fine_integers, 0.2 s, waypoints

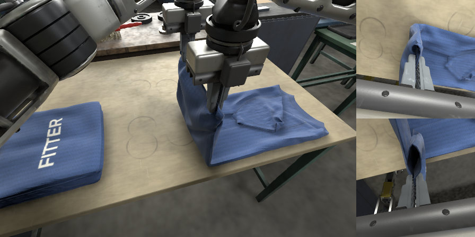R 358 -72 1025, 0 -1 -100, 25 -97 1, 4. L 548 -23 1024, 0 0 -100, 25 -97 0, 4. Base. Head 0 49. Camera 118 0 1256, 66 0 -75, 0 -100 0
35834,-7201,102511,31116,3900,26,399,54809,-2299,102444,31150,3933,54,399,0,0,0,4,8497

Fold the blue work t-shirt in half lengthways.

35834,-7211,102512,31201,3911,44,0,54792,-2295,102404,31161,3934,55,0,0,-5,-3,3,8502
